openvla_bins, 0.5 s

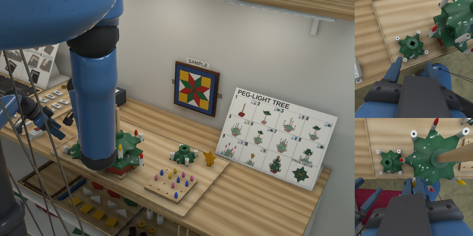R -315 48 1437, 6 69 72, 92 23 -31, 12. L -468 53 1512, 49 56 67, 47 47 -74, 62. Base. Camera 989, 4 -85 -52

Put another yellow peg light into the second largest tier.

127 137 134 128 128 128 0 128 128 128 128 128 128 169 128 128 128
